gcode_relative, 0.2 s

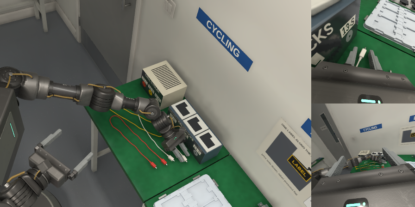R 394 -83 553, 52 85 -7, 85 -52 -4, 110. L 835 225 18, 65 -51 -56, -62 -79 0, 34. Base. Camera 529 -609 1486, 8 61 -79, 99 5 14

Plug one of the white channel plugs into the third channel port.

T2 G91 G1 X0.1 Y0.0 Z-0.6 A0.0 B0.0 C0.0 S0.3
